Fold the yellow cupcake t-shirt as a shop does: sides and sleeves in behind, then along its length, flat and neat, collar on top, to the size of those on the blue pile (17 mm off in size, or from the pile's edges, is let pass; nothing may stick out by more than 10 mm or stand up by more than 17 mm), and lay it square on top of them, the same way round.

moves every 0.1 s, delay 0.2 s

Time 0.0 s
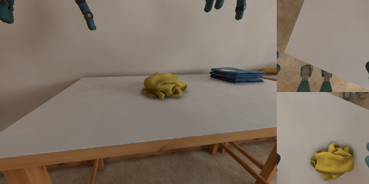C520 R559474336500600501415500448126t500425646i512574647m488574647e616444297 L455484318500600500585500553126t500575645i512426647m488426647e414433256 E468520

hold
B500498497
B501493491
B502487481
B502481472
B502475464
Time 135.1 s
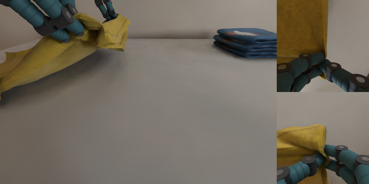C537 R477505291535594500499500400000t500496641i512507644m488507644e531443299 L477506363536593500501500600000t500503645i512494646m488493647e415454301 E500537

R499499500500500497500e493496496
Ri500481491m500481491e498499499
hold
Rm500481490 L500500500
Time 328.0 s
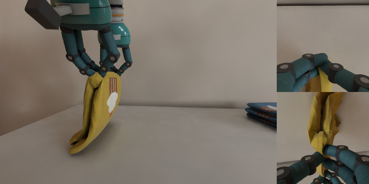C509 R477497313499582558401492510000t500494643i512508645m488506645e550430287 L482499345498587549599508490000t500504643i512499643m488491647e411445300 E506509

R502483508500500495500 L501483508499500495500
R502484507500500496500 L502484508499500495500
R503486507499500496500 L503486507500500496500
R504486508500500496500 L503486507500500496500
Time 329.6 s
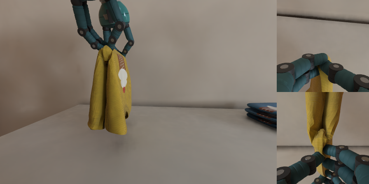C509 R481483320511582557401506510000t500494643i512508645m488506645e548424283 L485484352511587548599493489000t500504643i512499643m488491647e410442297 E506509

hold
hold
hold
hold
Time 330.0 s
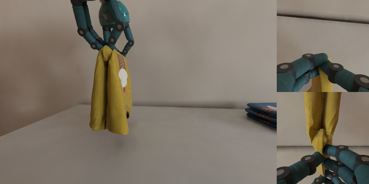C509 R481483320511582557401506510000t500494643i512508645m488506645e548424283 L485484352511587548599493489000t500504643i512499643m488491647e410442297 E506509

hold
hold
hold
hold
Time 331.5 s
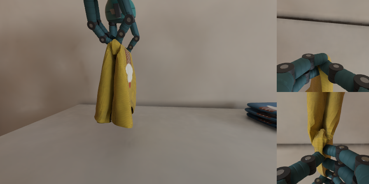C509 R486478322511582557401506510000t500494643i512508645m488506645e553422282 L490479353511587548599493490000t500504643i512499643m488491647e414440299 E506509

R518489502 L518489502
R519489503 L519490503
R520490503 L519490503
R521492503 L520492502
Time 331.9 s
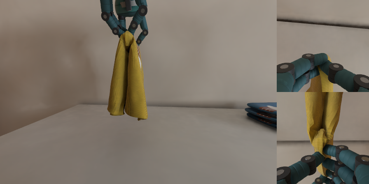C509 R494473323511582557401506510000t500494643i512508645m488506645e561420281 L498474354511587547599493490000t500504643i512499643m488491647e422438300 E506509

R522493502499500499500 L522493502e523493501
R523495502499499498500 L522495503500499499500
R524496503500499497500e520497493 L523495502500499498500
R524496503500499497500 L523497502500499497500
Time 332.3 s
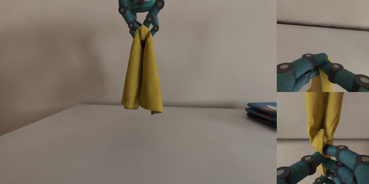C509 R503470324512582556401507510000t500494643i512508645m488506645e570420280 L507471355511587548599493490000t500504643i512499643m488491647e431436301 E506509

R524496502500499497500 L523496502500498496500
R525497502500498497500 L523497502500498497500
R525497502500498497500 L524497502500498497500
R524497502500498497500 L524497502500499497500
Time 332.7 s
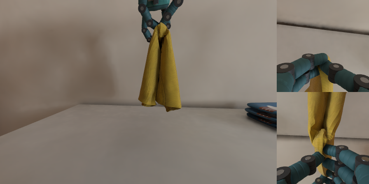C509 R514468325514581557401512508000t500494643i512508645m488506645e578419277 L517469356514587547599488492000t500504643i512499643m488491647e440435302 E506509

R524497502499499497500 L523497502500499497500
R524498502499499497500 L523498502501498497500
R523499502500499497500e517500491 L523498502501498497500
R522499501500499497500 L522498501500499497500
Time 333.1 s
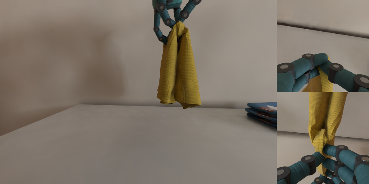C509 R525467326516581556401516505000t500494643i512508645m488506645e587421274 L527468357517586547599484495000t500504643i512499643m488491647e450435301 E506509

R521498501500498497500 L521498501500499497500
R521499501500498497500 L519500501500499497500
R520499501500499497500 L519500501500499498500
R518499501 L518499501500498498500
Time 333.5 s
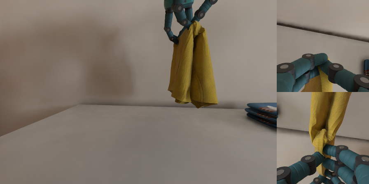C509 R535467326518580557402520503000t500494643i512508645m488506645e595422270 L537468358519586548598480497000t500504643i512499643m488491647e459436300 E506509

R517500501499499498500 L516499501
R515500500 L514500501500499498500
R513500500500499498500 L513500501
R507500500
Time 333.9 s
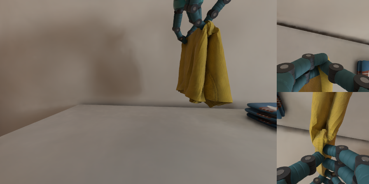C509 R543467327520580557403523501000t500494643i512508645m488506645e600423267 L544468358520585548597477499000t500504643i512499643m488491647e467437298 E506509

L502500500
hold
hold
L500500500
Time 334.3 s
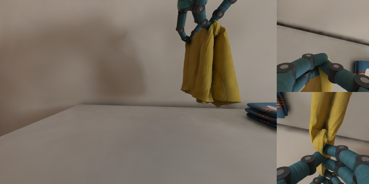C509 R545467327521580557403525501000t500494643i512508645m488506645e603424266 L547468358521585548597476499000t500504643i512499643m488491647e471438297 E506509

hold
hold
hold
hold
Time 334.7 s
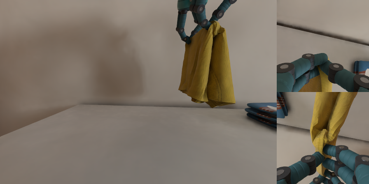C509 R545467327521580557403525501000t500494643i512508645m488506645e603424266 L547468358521585548597476499000t500504643i512499643m488491647e471438297 E506509

hold
hold
hold
hold
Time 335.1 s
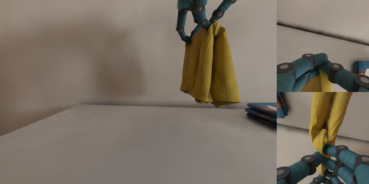C509 R545467327521580557403525501000t500494643i512508645m488506645e603424266 L547468358521585548597476499000t500504643i512499643m488491647e471438297 E506509

hold
hold
hold
hold
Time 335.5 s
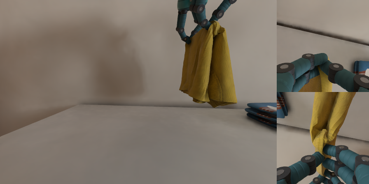C509 R545467327521580557403525501000t500494643i512508645m488506645e603424266 L547468358521585548597476499000t500504643i512499643m488491647e471438297 E506509

hold
B500497500
B500493500
R502500500 B500489500
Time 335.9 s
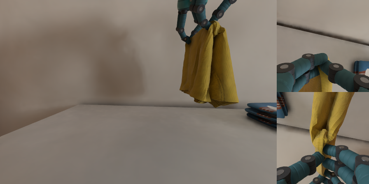C509 R545466327521580557403525501000t500494643i512508645m488506645e603424266 L547468358521585548597476499000t500504643i512499643m488491647e471438297 E506509

B500485500
B500482500
B500479500
B500476500
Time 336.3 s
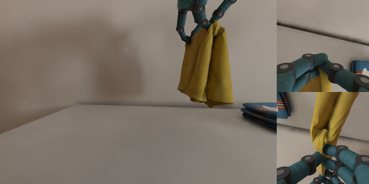C509 R545466327521580557403525501000t500494643i512508645m488506645e602424266 L547468358521585548597476499000t500504643i512499643m488491647e470438297 E506509

B500473501
B500471501
B500469500
B501467500
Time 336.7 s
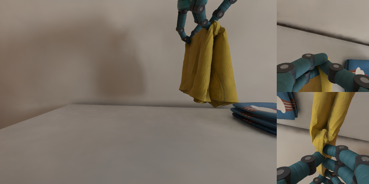C509 R545466327521580557403525501000t500494643i512508645m488506645e602424266 L547468358521585548597476499000t500504643i512499643m488491647e470438297 E506509

B501465500
B500463500
B500462500
B500462501
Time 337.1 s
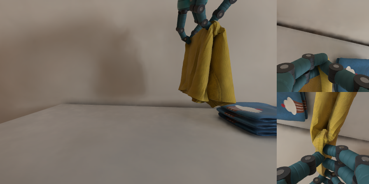C509 R545467327521580557403525501000t500494643i512508645m488506645e601424266 L547468358521585548597476499000t500504643i512499643m488491647e469438297 E506509

B500462501
B500462500
B500462500
B500462500
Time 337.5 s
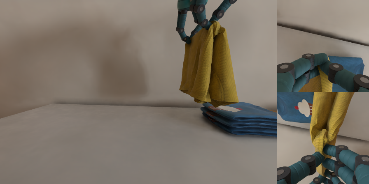C509 R545467327521580557403525501000t500494643i512508645m488506645e601424266 L547468358521585548597476499000t500504643i512499643m488491647e469438297 E506509

B500463500
B500465500
B501467501
B501469501
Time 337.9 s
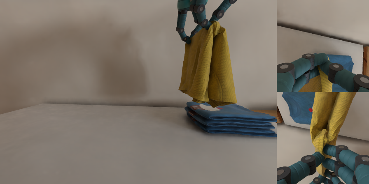C509 R545467327521580557403525501000t500494643i512508645m488506645e601424266 L547468358521585548597477499000t500504643i512499643m488491647e469438297 E506509

B500471500
B500473500
B500476500
B500479500
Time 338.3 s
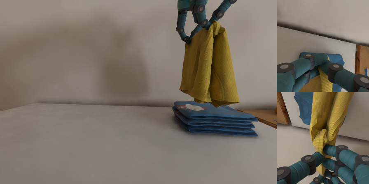C509 R545467327521580557403525501000t500494643i512508645m488506645e601424266 L547468358521585548597476499000t500504643i512499643m488491647e470438297 E506509

B500482500
B500485500
B500489500
B500493500
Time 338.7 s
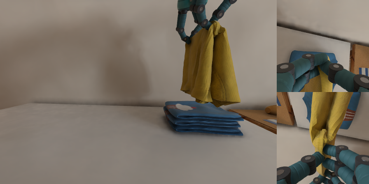C509 R545467327521580557403525501000t500494643i512508645m488506645e602424266 L547468358521585548597477499000t500504643i512499643m488491647e470438297 E506509

B500496500
hold
B500499500
B500498500
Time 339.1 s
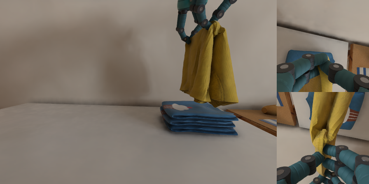C509 R545467327521580557403525501000t500494643i512508645m488506645e603424266 L547468358521585548597476499000t500504643i512499643m488491647e471438297 E506509

B500497500
B500496500
B500496500
B500495500
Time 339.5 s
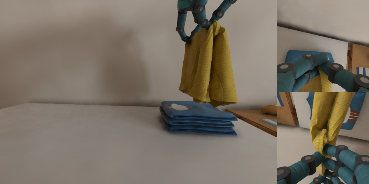C509 R545466327521580557403525501000t500494643i512508645m488506645e603424266 L547468358521585548597476499000t500504643i512499643m488491647e471438297 E506509

B500494500
B500493500
B500492500
B500491500
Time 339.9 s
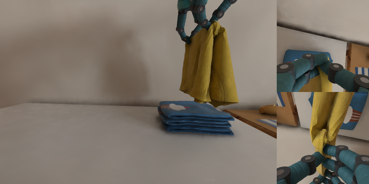C509 R545466327521580557403525501000t500494643i512508645m488506645e603424266 L547468358521585548597476499000t500504643i512499643m488491647e471438297 E506509

B500491501
B500491501
B500491500
B500490500
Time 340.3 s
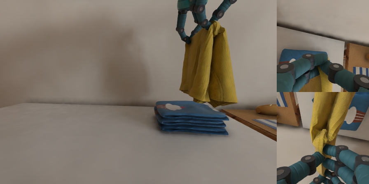C509 R545467327521580557403525501000t500494643i512508645m488506645e603424266 L547468358521585548597476499000t500504643i512499643m488491647e471438297 E506509

B500489500
B500489500
B500490500
B500490500
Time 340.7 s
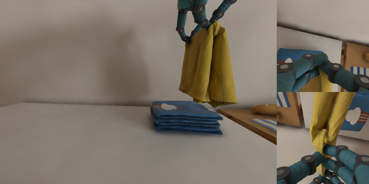C509 R545466327521580557403525501000t500494643i512508645m488506645e602424266 L547468358521585548597476499000t500504643i512499643m488491647e471438297 E506509

B500489500
B500489500
B500490500
B500490500
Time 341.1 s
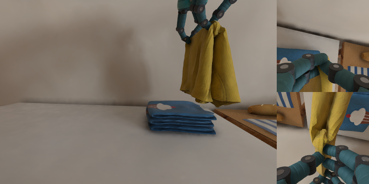C509 R545466327521580557403525501000t500494643i512508645m488506645e603424266 L547468358521585548597476499000t500504643i512499643m488491647e471438297 E506509

B500490500
B500491500
B500492500
B500492500
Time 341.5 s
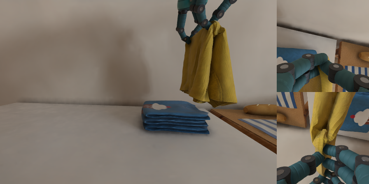C509 R545466327521580557403525501000t500494643i512508645m488506645e603424266 L547468358521585548597476499000t500504643i512499643m488491647e471438297 E506509

B500492500
B500493500
B500494500
B500495500
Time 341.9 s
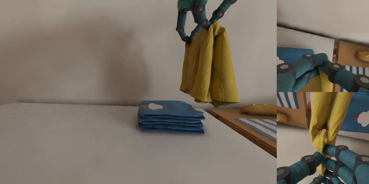C509 R545466327521580557403525501000t500494643i512508645m488506645e603424266 L547468358521585548597476499000t500504643i512499643m488491647e471438297 E506509

B500496500
B500497500
B500497500
hold
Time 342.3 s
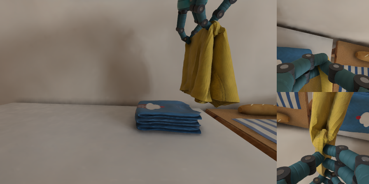C509 R545466327521580557403525501000t500494643i512508645m488506645e603424266 L547468358521585548597476499000t500504643i512499643m488491647e471438297 E506509

hold
hold
hold
hold
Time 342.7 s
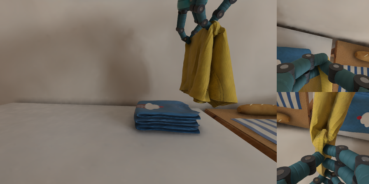C509 R545467327521580557403525501000t500494643i512508645m488506645e603424266 L547468358521585548597476499000t500504643i512499643m488491647e471438297 E506509

hold
hold
hold
hold
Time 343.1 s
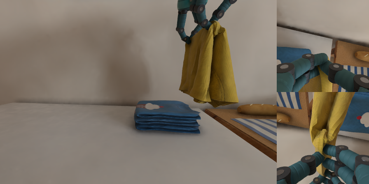C509 R545467327521580557403525501000t500494643i512508645m488506645e603424266 L547468358521585548597476499000t500504643i512499643m488491647e471438297 E506509

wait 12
R505500502500500498500 L505500502500500498500
R510500503500500497500 L510500503500500497500
R513501504500500496500 L513501504500500496500
R514502505500500495500 L514501505501500495500
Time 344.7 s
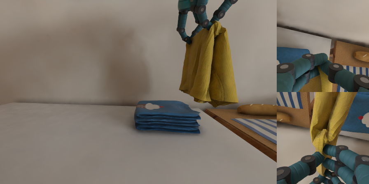C509 R547466327522579557404527501000t500494643i512508645m488506645e603424266 L549468359523585548597475499000t500504643i512499643m488491647e472438297 E506509

R514502506500500495500 L514502506501500494500
R514502506500500494500 L514502506500500494500
R515503506500501494500 L514503506500500494500
R514503506500501494500 L514504506501500493500
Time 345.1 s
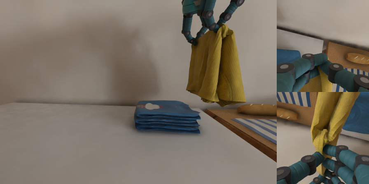C509 R553467330528577557406533501000t500494643i512508645m488506645e605425265 L555468361529582549595467499000t500504643i512499643m488491647e476440295 E506509

R512504506500500493500 L512504507501500493500
R509505506500500493500 L510504507501500493500
R507507506500500495500 L508506506501500494500
R506508507501500496500 L506508506500500496500
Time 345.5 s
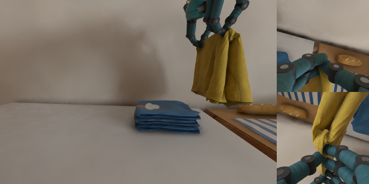C509 R559469332536574557410543501000t500494643i512508645m488506645e605427266 L560470364537579549591458499000t500504643i512499643m488491647e479443295 E506509

R505511506 L505510506500499497500
R504513505500500498500 L506512506
R504514505500499498500e500503502 L504515505501500498500
R503515505501499498500 L503516505501500498500
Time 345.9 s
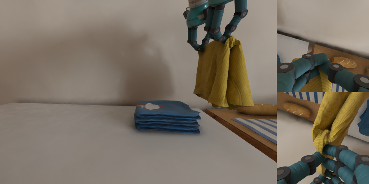C509 R561473335539572557412547502000t500494643i512508645m488506645e605428267 L563473367541576550588453499000t500504643i512499643m488491647e480446296 E506509

R502515504 L501516505
R502515503500500499500 L502515504500500499500
R502514503500500499500 L502515503500500498500
R500512502 L501512502
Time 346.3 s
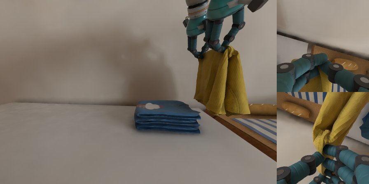C509 R563479337541571558413549501000t500494643i512508645m488506645e605430269 L565480369542575551587452499000t500504643i512499643m488491647e480450297 E506509

R499507501 L499506502
hold
L500500500
hold
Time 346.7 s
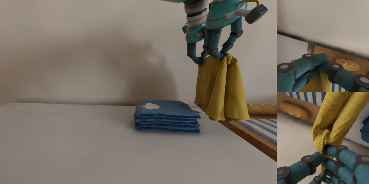C509 R563483338541570558413550501000t500494643i512508645m488506645e605432270 L565484370544574551587450499000t500504643i512499643m488491647e478453299 E506509

hold
hold
hold
hold
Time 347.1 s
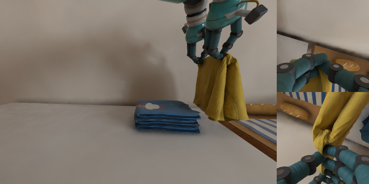C509 R563483338541570558413550501000t500494643i512508645m488506645e605432270 L565484370544574551587450499000t500504643i512499643m488491647e478453299 E506509

hold
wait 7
R496501500500500499500 L496500500
R492501501 L491501501
R489502501 L488502502500500499500
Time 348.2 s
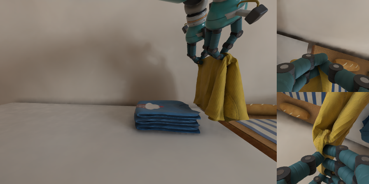C509 R563483338541570558413550501000t500494643i512508645m488506645e605432270 L565484369544574551587450499000t500504643i512499643m488491647e478453299 E506509

R488502501 L488503501
R487502501499501499500 L487503500499500499500
R486502501 L486502501
R485502501 L485502501
